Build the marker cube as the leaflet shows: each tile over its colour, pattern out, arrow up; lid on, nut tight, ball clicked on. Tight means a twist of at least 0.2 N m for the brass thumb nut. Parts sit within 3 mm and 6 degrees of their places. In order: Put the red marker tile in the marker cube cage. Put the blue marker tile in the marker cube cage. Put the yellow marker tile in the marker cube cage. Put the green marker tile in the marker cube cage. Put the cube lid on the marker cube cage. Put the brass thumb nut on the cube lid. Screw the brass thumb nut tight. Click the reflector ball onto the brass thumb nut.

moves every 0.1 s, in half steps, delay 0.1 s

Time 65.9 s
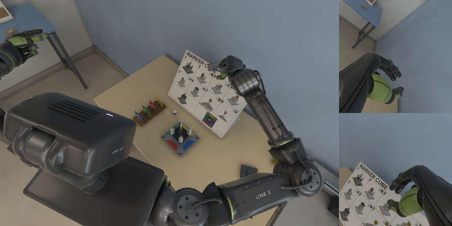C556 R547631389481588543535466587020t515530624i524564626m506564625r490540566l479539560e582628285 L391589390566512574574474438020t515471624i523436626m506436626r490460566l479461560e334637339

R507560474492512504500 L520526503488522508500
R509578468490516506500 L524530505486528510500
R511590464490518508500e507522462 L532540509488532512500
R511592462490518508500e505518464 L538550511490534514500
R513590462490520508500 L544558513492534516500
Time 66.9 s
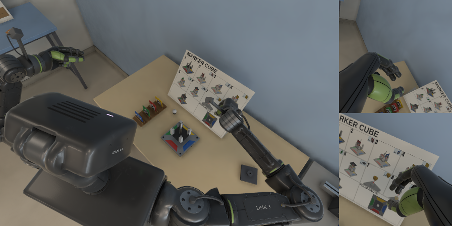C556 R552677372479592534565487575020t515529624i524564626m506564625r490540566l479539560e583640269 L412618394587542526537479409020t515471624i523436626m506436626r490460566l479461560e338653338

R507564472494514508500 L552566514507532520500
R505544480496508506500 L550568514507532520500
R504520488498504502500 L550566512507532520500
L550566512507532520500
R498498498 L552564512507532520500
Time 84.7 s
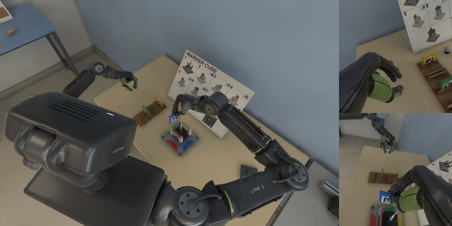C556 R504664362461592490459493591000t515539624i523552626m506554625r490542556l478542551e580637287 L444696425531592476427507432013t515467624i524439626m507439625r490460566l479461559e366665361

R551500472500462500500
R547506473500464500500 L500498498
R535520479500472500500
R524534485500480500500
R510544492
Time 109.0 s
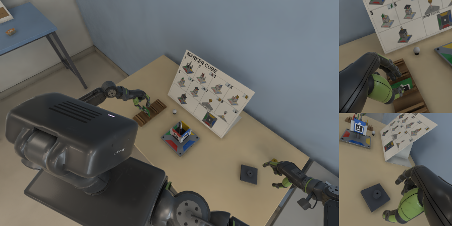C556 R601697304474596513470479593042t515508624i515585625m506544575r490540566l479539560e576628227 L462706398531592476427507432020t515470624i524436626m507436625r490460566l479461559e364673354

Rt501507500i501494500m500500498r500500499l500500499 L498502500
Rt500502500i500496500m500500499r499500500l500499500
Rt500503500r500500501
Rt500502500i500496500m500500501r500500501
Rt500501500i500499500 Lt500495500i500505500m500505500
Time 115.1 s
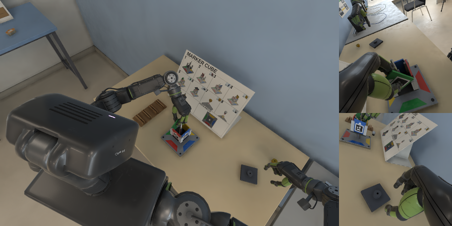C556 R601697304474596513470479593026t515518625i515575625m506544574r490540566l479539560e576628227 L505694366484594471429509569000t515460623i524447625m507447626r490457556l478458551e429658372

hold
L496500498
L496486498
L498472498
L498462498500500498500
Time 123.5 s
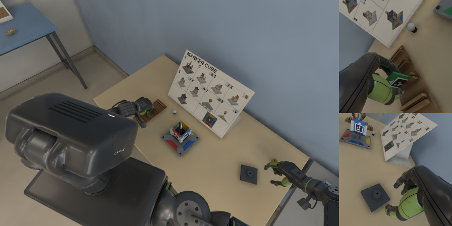C556 R601697304474596513470479593026t515518625i515575625m506544574r490540566l479539560e576628227 L462714397489596527425510434022t515472624i523435625m507435625r490459561l479460557e375682351

L494482504484500487500r500500502
L494488504477500483500r500500502l500500501
L492492504475500479500r500500502
L492492504473502477500r500500502
L492492504473502477500
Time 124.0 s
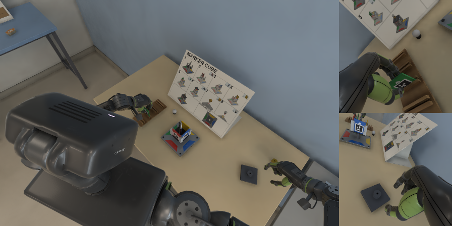C556 R601697304474596513470479593026t515518625i515575625m506544574r490540566l479539560e576628227 L462710398501599512426509433022t515471624i523435625m507435626r490459564l478461559e371679353

L492490506473500477500
L492492506473500477500
L492492506475500477500
L494494504477500479500
L494494504479500483500
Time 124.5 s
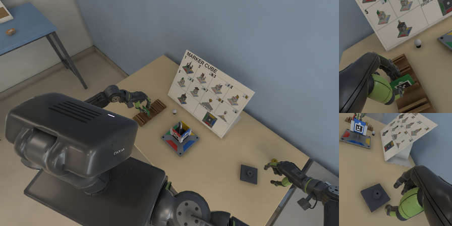C556 R601697304474596513470479593026t515518625i515575625m506544574r490540566l479539560e576628227 L461708398522597487427508432022t515471624i523435625m507435626r490459565l478461559e366676352

L494494502486500486500e492492502
L496496502492500490500
hold
hold
L498498498
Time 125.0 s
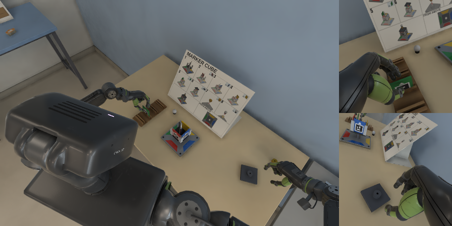C556 R601697304474596513470479593026t515518625i515575625m506544574r490540566l479539560e576628227 L461707399532592476427507432022t515471624i523435625m507435626r490459565l478461559e365675352

hold
hold
Lt500496500i500505500m500506500
hold
Li500505500m500506500
Lt500497501i500505500m500506500
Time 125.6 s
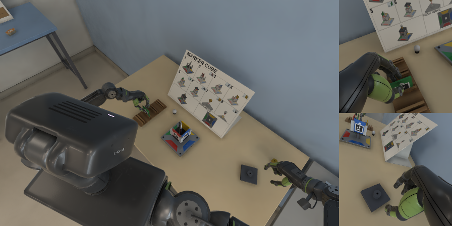C556 R601697304474596513470479593026t515518625i515575625m506544574r490540566l479539560e576628227 L461707399532592476427507432013t515468624i523439625m507440626r490459565l478461559e365675352

Lt500497501i500505500m500506500
Lt500496500i500506500m500506500
Lt500494500i500506500m500505500
Lt500494500i500505500
Lt500496499i500502499m499503498
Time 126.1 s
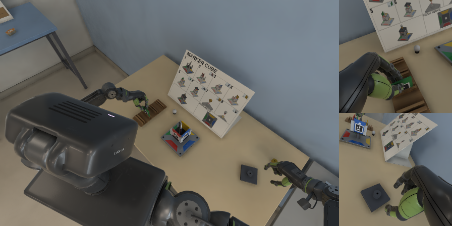C556 R601697304474596513470479593026t515518625i515575625m506544574r490540566l479539560e576628227 L461707399532592476427507432002t515464625i524447626m507448626r490459565l478461559e365675352

Lt501490496i499504497m499506496r500500499l501500499
Lt501484493i498507496m499508495r500500497l501500497
Lt502482493m499509496
L498494498i498508497r500500497l501500497
L498474498m499509495r500500497
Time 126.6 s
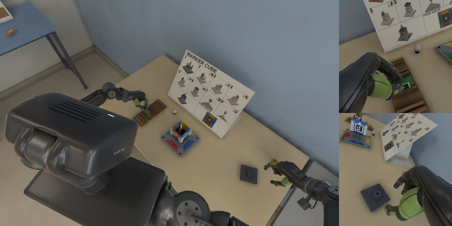C556 R601697304474596513470479593026t515518625i515575625m506544574r490540566l479539560e576628227 L461707398532592476427507432000t515462624i523448625m506449626r490459563l479461557e365675352

L500452498500502500500l500500498
L508436494500512500500r500500497l500500498
L520430485500522500500
L531434479498532500500t501483494m500508496r500499497l500499498
L537444473498536500500
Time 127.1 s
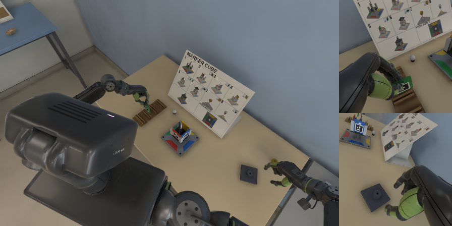C556 R601697304474596513470479593026t515518625i515575625m506544574r490540566l479539560e576628227 L464694396529592473420507440000t515462624i523448625m506449625r490460559l479460554e366671357

L537450473500538498500
L537452473500540498500r499499499l500499499
L537458473500540500500
L537462473500538500500
L537468471498538500500r500499499l500499499
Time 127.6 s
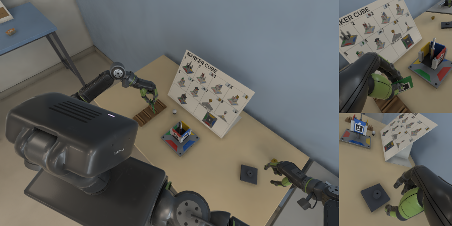C556 R601697304474596513470479593026t515518625i515575625m506544574r490540566l479539560e576628227 L474682389517592465404507473000t515462624i523448625m507449625r490458557l478459552e379667367

L537472471498538498500
L537478471500538498500
L537482471500538500500
L539486471500538500500
L539490471500538500500
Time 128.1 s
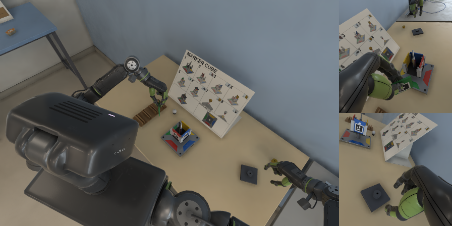C556 R601697304474596513470479593026t515518625i515575625m506544574r490540566l479539560e576628227 L484676381503592460401507509000t515462624i523448625m507449625r490457556l478458551e396664373

L537494471500538500500
L535496471500538500500
L537498471500538498500
L537496471500538498500e566468506
L537498469500538500500e560456508
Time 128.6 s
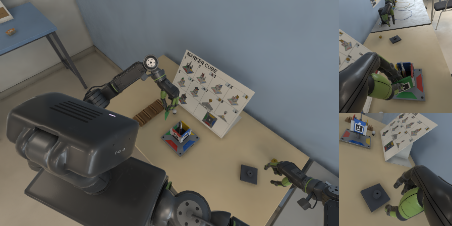C556 R601697304474596513470479593026t515518625i515575625m506544574r490540566l479539560e576628227 L495675373489592462410507544000t515462624i523448625m507449625r490457556l478458551e414659375

L535498471502538500500e562450506
L535502471502536500500e568462496
L531506475500532498500e564470490
L521518481500522498500e544478493
L508524490502512500500
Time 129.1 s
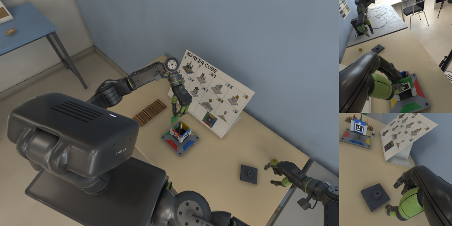C556 R601697304474596513470479593026t515518625i515575625m506544574r490540566l479539560e576628227 L504677366477592468429507571000t515462624i523448625m507449625r490457556l478458551e431649375

L500518496500506500500
L498506498
hold
hold
L498506498502504498500
L498514498504506494500
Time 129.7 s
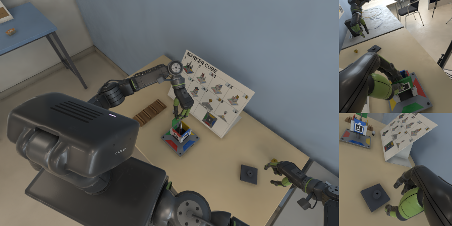C556 R601697304474596513470479593026t515518625i515575625m506544574r490540566l479539560e576628227 L505680366476592469432507573000t515462624i523448625m507449625r490457556l478458551e434648374

L496512498502504496500
L496504498500502498500
hold
Li498507497
hold
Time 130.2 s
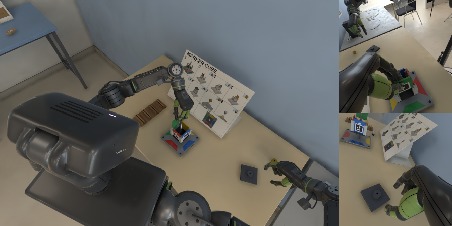C556 R601697304474596513470479593026t515518625i515575625m506544574r490540566l479539560e576628227 L505683366477593471435508576000t515462624i523448625m507449625r490457556l478458551e434650374

hold
L498500498
L498502498
L496506498
L496510498
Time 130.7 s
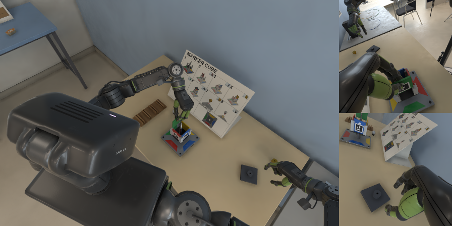C556 R601697304474596513470479593026t515518625i515575625m506544574r490540566l479539560e576628227 L505683366477593471435508576000t515462624i523448625m507449625r490457556l478458551e434650374

hold
hold
hold
L498514500500502500500
L498532500
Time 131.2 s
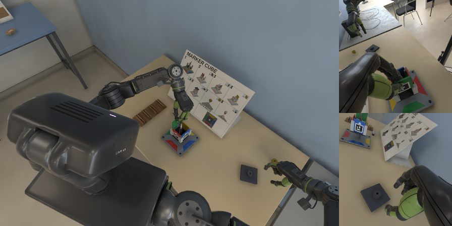C556 R601697304474596513470479593026t515518625i515575625m506544574r490540566l479539560e576628227 L505685365477593470435508576000t515462624i523448625m507449625r490457556l478458551e434651374

L496542498
L496542498502500502500
L496534498
L496522500
L496510500
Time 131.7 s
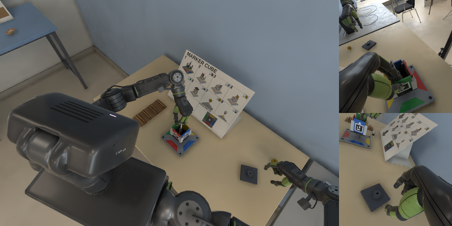C556 R601697304474596513470479593026t515518625i515575625m506544574r490540566l479539560e576628227 L505695365476593471436507576000t515462624i523448625m507449625r490457556l478458551e435654371

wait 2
L496496500t501487495i499505498m499507496
Lt500496499i500502500m499503499
L496494500t500501500i500499500m500499500
L496490500t500503500i500497500m500497500
L496476500t500505500i500494500m500496499
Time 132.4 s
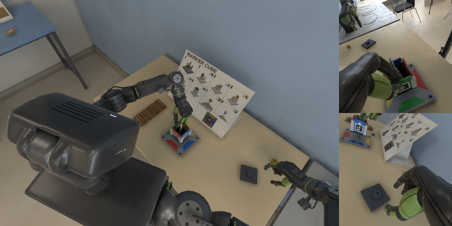C556 R601697304474596513470479593026t515518625i515575625m506544574r490540566l479539560e576628227 L505696366476593471436507576001t515463625i523446626m507447626r490457556l478458551e435655371

L496456500t500506500i500493500m500491499r500500503l501502502
L496434502t500502500i500495500r500501504l500501503e500468512
L494422504i500498500m499496500r500502507l500501504e500458516
L484420506500496498500r500501504l500501503
L470430509498490498500r500499503l501502504
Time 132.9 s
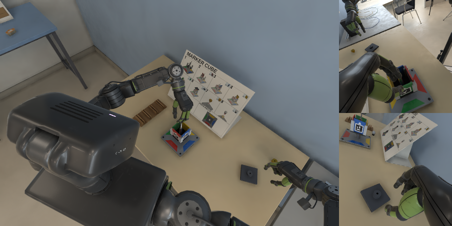C556 R601697304474596513470479593026t515518625i515575625m506544574r490540566l479539560e576628227 L504683367476593472436507576014t515468624i523439626m507438625r490459560l478459554e434649374

L448460516500478496500m500501500r500500502l501501504
L427492522500470492500r500500502l501501503
R490498502500502494500 L413516527500466490500l500500502
R486502504500504486500 L411526529502466492500r500501501l500500501
R480506505497506476500 L411528529502466492500r500501501
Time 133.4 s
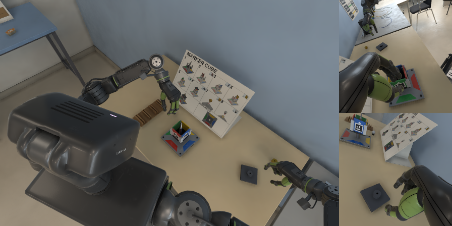C556 R601697305475596513470480593026t515518625i515575625m506544574r490540566l479539560e576628226 L490676372487594468422510561013t515467624i523439626m506439625r490459565l479461559e412652379

R476510507497510470500 L413528531502466492500r500501501
R474512509499510466500 L413530531504466492500e385516472
R474510511499508466500 L413530531504466492500e387506465
R472510511497508464500 L413530531504466492500
R472512511495508464500 L415528531506466494500
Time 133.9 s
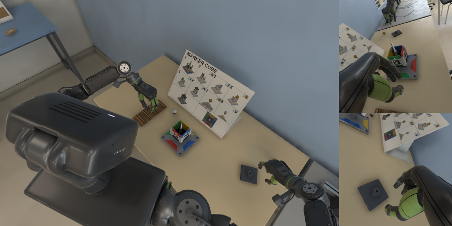C556 R596700307503599512473489596026t515518625i515575625m506544574r490540566l479539560e571627218 L468684380505595470407516533013t515467624i523439626m506439625r490460566l479461560e379658372

R476514511497506468500 L421526526506468496500
R480518509497504472500e504490504 L431524522504472496500
R482522507497504478500 L443520518504478496500
R488528504500502486500 L456514515504484496500
R494526500500500492500 L472508509502490498500
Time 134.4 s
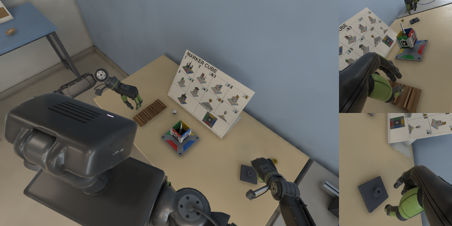C556 R592704310529595508477499597026t515518625i515575625m506544574r490540566l479539560e571623218 L451690387517596476402519509013t515467624i523439626m506439625r490460566l479461560e357657360

R498512500 L488502502
hold
hold
hold
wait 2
R500498496 L500500498
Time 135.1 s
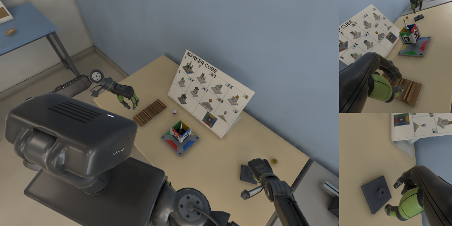C556 R591708310533594508477500597026t515518625i515575625m506544574r490540566l479539560e572624219 L446692389519596478402520504013t515467624i523439626m506439625r490460566l479461560e354656358

hold
hold
hold
R494510504
R490522508
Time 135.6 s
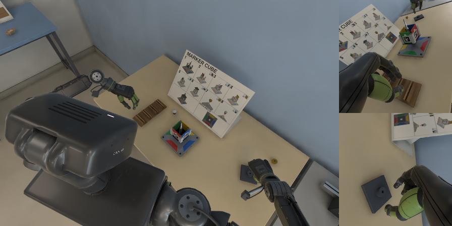C556 R591709310533594508477500597026t515518625i515575625m506544574r490540566l479539560e572624219 L446692389519596478402520504013t515467624i523439626m506439625r490460566l479461560e354656358

R490530510
R492532508
R494530504
R496522500
R498512498
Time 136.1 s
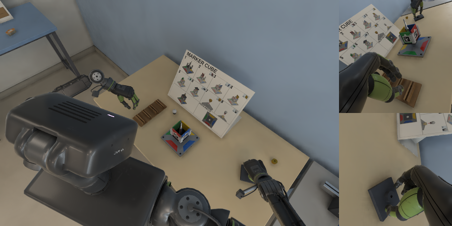C556 R589717313533594508477500597026t515518625i515575625m506544574r490540566l479539560e575626224 L446692389519596478402520504013t515467624i523439626m506439625r490460566l479461560e354656358

hold
hold
hold
Rt500505500i500495500
hold
Rt500505500i500495500
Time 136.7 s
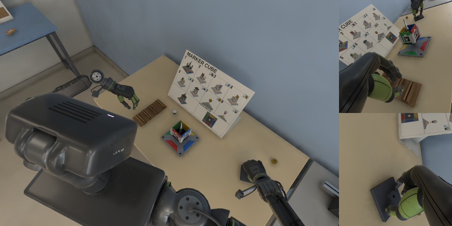C556 R589718313533594508477500597023t515520625i515572625m506544574r490540566l479539560e575627225 L446692389519596478402520504013t515467624i523439626m506439625r490460566l479461560e354656358

Rt500505500i500495500
Rt500505500i500495500
Rt500505500i500495500
Rt500505500i500495500
Rt500505500i500495500
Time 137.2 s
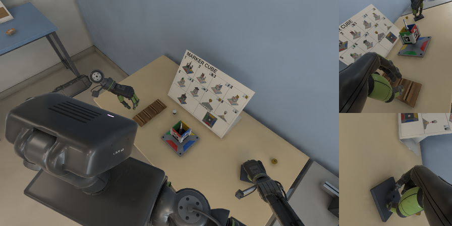C556 R589718313533594508477500597012t515527625i515565626m506544574r490540566l479539560e575627225 L446692389519596478402520504013t515467624i523439626m506439625r490460566l479461560e354656358

Rt500501499i500498499
Rt500507498i501492498m500500499r500500499l500500499
Rt501514496i502486496m500500497r500500497l500500497
Rt502518494i503483494l501500497
R498486500m500500497r500500497
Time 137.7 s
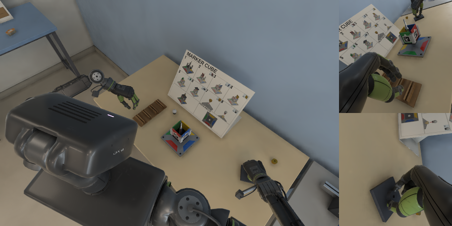C556 R589718312533594508477500597010t515529624i515563625m507544572r490540564l478539558e575627225 L446692389519596478402520504013t515467624i523439626m506439625r490460566l479461560e354656358

R498466500t501518494m500500497r500500497l501501498
R484448508500494500500t501518495m500500497r500500497l500500498
R459440521500486500500i502483495m500500497r500500497l500500498
R437440534500478500500m500500497r500500497l500500498
R425444542500472500500
